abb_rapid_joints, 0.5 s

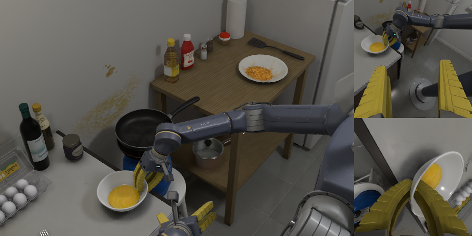R joints 60 14 -68 81 -145 81 -112, 686 68 30, 26 42 -87, 46 74 50, 1. L joints 16 47 18 143 -112 107 -23, 380 248 286, 32 -78 -54, -79 -54 30, 110. Camera -25 911 1298, 41 -64 -65, -85 -53 -1
T_ROB_R: MoveAbsJ [59.8,13.6,-67.7,81.0,-144.9,80.6,-111.9], vmax, fine, tool0;
T_ROB_R: g_MoveTo 1.4;
T_ROB_L: MoveAbsJ [15.6,46.5,18.1,142.8,-112.2,107.0,-22.7], vmax, fine, tool0;
T_ROB_L: g_MoveTo 110.1;

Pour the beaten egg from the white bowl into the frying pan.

T_ROB_R: MoveAbsJ [51.3,17.5,-59.6,88.1,-144.3,65.9,-110.3], vmax, fine, tool0;
T_ROB_R: g_MoveTo 0.0;
